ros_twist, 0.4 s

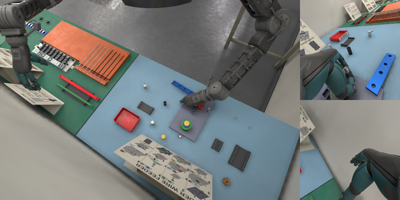R 405 -466 411, 0 0 -100, 100 0 0, 96, tips 15 -12 123, 21 106 124, 4 106 125, -13 107 122. L 340 166 31, -26 -13 -96, -35 93 -4, 7, tips 19 -31 107, 18 -61 108, 6 -45 62, -10 -43 56. Base. Camera 751 64 974, -40 -12 -91, -6 99 -10

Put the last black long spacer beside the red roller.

right_twist: {linear: {x: 0.000, y: 0.000, z: 0.000}, angular: {x: 0.00, y: 0.00, z: 0.00}}
right_gripper: {position: 0.096}
right_thumb: {thumb_x: 0.000, thumb_y: 0.000, thumb_z: 0.000}
right_index: {index_x: 0.000, index_y: 0.000, index_z: 0.000}
right_middle: {middle_x: 0.000, middle_y: 0.000, middle_z: 0.000}
right_ring: {ring_x: 0.000, ring_y: 0.000, ring_z: 0.000}
left_twist: {linear: {x: 0.004, y: -0.029, z: 0.127}, angular: {x: 0.00, y: 0.00, z: -0.17}}
left_gripper: {position: 0.017}
left_thumb: {thumb_x: -0.004, thumb_y: 0.013, thumb_z: 0.001}
left_index: {index_x: -0.002, index_y: -0.017, index_z: -0.002}
left_middle: {middle_x: 0.000, middle_y: 0.002, middle_z: 0.019}
left_ring: {ring_x: 0.000, ring_y: 0.004, ring_z: 0.016}
cmd_vel: {linear: {x: 0.000, y: 0.000}, angular: {z: 0.000}}
